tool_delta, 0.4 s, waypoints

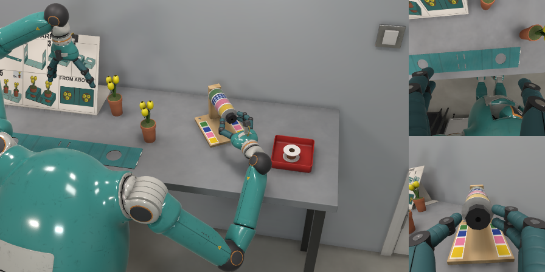R 68 1148 1378, -35 1 94, 94 0 35, 46, tips 0 -32 145, 12 31 147, -12 31 147. L -457 983 1397, 0 100 0, 95 0 -32, 126, tips 0 75 145, 12 -74 147, -12 -74 147. Base. Camera 1272, -1 66 75, 100 2 0

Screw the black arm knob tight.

R500500500500500500490t500505500i500495500m500495500 L500500500 B500500500
